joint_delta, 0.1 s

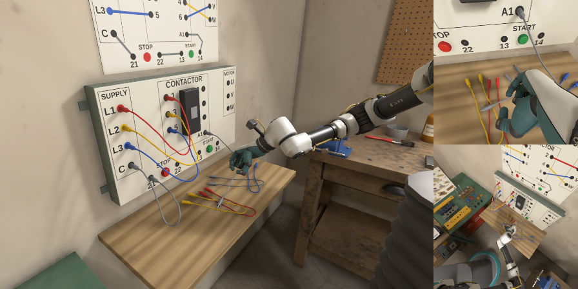R joints -19 55 112 15 -60 117, 425 -475 118, 50 28 -82, 29 -95 -15, 11, tips 17 28 106, 18 65 107, 7 43 74, -10 40 66, -21 39 60. Torso joints 448. Base. Camera 598 222 549, -14 -90 -41, -99 16 -2

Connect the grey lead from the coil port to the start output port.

R482481482485581409499t500500500i500500500m500500500r500500500l500500500
